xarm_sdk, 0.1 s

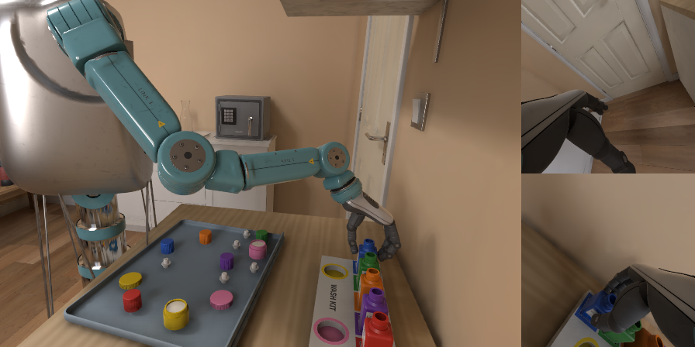R 559 -458 76, -1 0 -100, 80 -60 -1, 39, tips 16 18 124, 21 73 125, 4 73 125. L 336 368 44, 0 0 -100, -100 0 0, 96, tips 15 12 123, 21 -106 124, 4 -106 125. Base. Camera 111 -915 419, 37 89 -28, 93 -38 2
right.set_servo_cartesian([558.6, -458.5, 75.8, -179.7, 0.1, 53.0])
right.set_gripper_position(347)
right.move_thumb(16.2, 18.5, 124.5)
right.move_index(21.0, 72.5, 125.2)
right.move_middle(4.4, 72.7, 125.2)
left.set_servo_cartesian([335.7, 368.4, 43.6, 180.0, 0.0, -90.0])
left.set_gripper_position(850)
left.move_thumb(15.2, 11.9, 123.1)
left.move_index(21.2, -105.6, 124.2)
left.move_middle(4.1, -106.2, 125.3)
base.move(0.0, 0.0, 0.0)

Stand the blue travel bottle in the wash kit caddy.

right.set_servo_cartesian([555.9, -455.8, 106.3, -179.9, 0.0, 53.9])
right.set_gripper_position(536)
right.move_thumb(15.2, 8.2, 124.5)
right.move_index(21.0, 84.4, 125.2)
right.move_middle(4.4, 84.9, 125.2)
left.set_servo_cartesian([335.6, 368.5, 43.6, 180.0, 0.0, -90.0])
base.move(0.1, -0.1, 0.0)
